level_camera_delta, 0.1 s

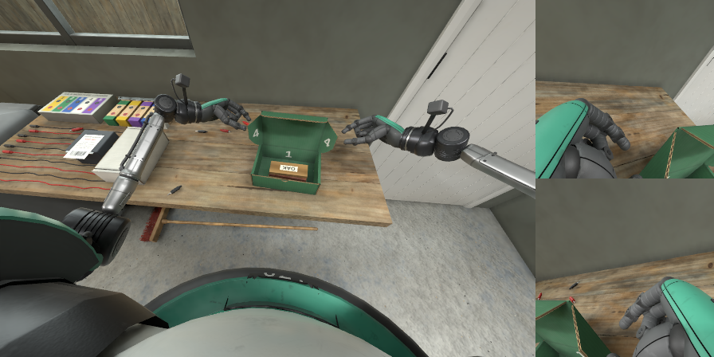R 236 368 406, -86 50 10, 11 0 99, 17, tips 15 24 124, 15 69 126, 6 43 74, -10 40 66, -22 39 60. L -76 370 473, 83 50 -23, -26 -1 -96, 17, tips 14 -25 125, 16 -69 125, 6 -44 75, -10 -40 66, -21 -39 60. Base. Head 8 53. Camera 528, -1 82 57, 100 1 0

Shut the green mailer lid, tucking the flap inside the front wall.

R471500501500501500501t500500500i499500500m500500499r500500500l500500500 L528499490500500500499t500500500i500500500m500500500r500500500l500500500 B500500500
